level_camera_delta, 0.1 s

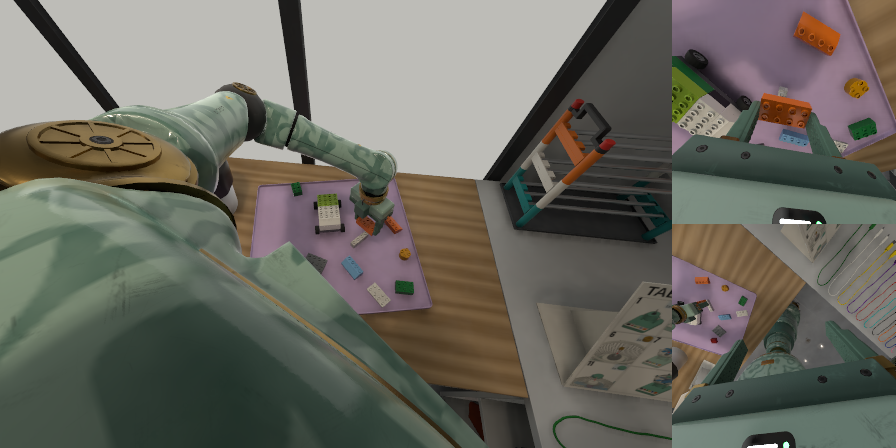R 346 164 71, 0 100 0, 68 0 -73, 110. L 90 593 400, 0 100 0, 68 0 -74, 62. Base. Head 47 56. Camera 685, 0 83 56, 100 0 0

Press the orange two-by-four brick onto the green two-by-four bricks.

R500500500 L465485540500467500489 B500500500 E500500
